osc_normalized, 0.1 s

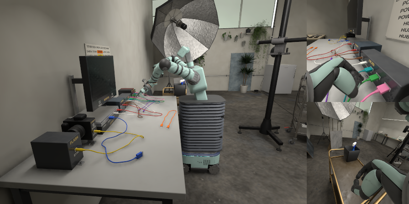R 440 -408 142, 29 -41 -87, -82 -57 0, 0, tips 14 32 91, 16 47 91, 5 37 62. L 610 283 71, 74 -1 -68, -1 -100 0, 0, tips 18 -37 68, 15 -39 104, 5 -37 62. Base. Camera 315 1719 423, 10 -96 -27, -100 -9 -2

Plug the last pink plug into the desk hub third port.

[0.000, 0.000, 0.000, 0.000, 0.000, 0.000, 1.00, 0.000, 0.000, 0.000, 0.000, 0.000, 0.000, 0.000, 0.000, 0.000, -0.001, 0.009, -0.002, -0.006, -0.020, 0.002, 1.00, 0.000, 0.000, 0.000, 0.002, 0.007, 0.004, 0.000, 0.000, 0.000, 0.000, 0.000, 0.000]
